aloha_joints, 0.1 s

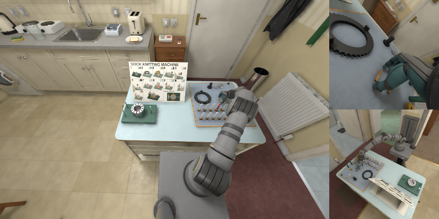R joints 32 62 -4 60 45 34 -67, 603 -278 27, 0 0 -100, 100 3 0, 32, tips 12 9 105, 13 70 106, 5 36 62. Torso joints 535. Base. Camera 13 160 698, 58 1 -81, 2 -100 0
[0.557, 1.077, -0.064, 1.053, 0.781, 0.595, -1.169, 0.40, 0.012, 0.009, 0.105, 0.013, 0.070, 0.106, 0.005, 0.036, 0.062, 0.535, 0.000, 0.000, 0.000]

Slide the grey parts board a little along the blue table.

[0.562, 1.094, -0.055, 1.050, 0.786, 0.582, -1.182, 0.40, 0.012, 0.008, 0.105, 0.012, 0.071, 0.106, 0.005, 0.036, 0.063, 0.535, 0.000, 0.000, 0.000]
